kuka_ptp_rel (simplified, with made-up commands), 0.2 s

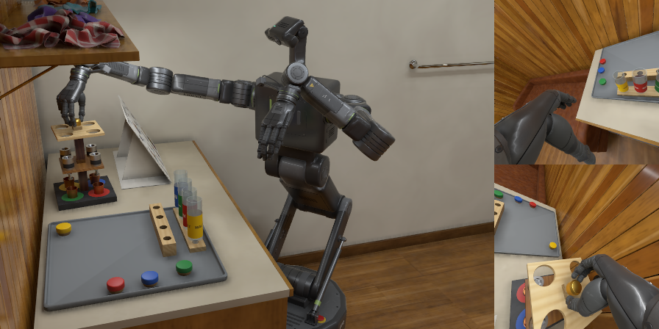R joints 108 60 -75 40 93 -82 -32, 554 -588 1109, 0 0 -100, 98 21 0, 34, tips 15 22 124, 24 72 126, 6 71 126, -10 40 66, -21 39 59. L joints 93 34 -52 105 63 -110 56, 499 149 1135, 0 0 -100, -100 0 0, 96, tips 15 12 123, 21 -106 124, 4 -106 125, -13 -107 122, -28 -104 102. Torso joints 265. Base. Camera 1766 796 1665, -80 -46 -38, -50 86 1

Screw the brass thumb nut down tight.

R: PTP_REL {A1 0.11, A2 -0.55, A3 0.02, A4 -0.84, A5 -0.11, A6 -0.02, A7 -0.30}
R: GRIP(23.3)
R: SET_thumb({thumb_x -0.2, thumb_y 4.9, thumb_z 0.0})
R: SET_index({index_x 0.1, index_y -6.6, index_z 0.0})
R: SET_middle({middle_x 0.0, middle_y -5.9, middle_z 0.0})
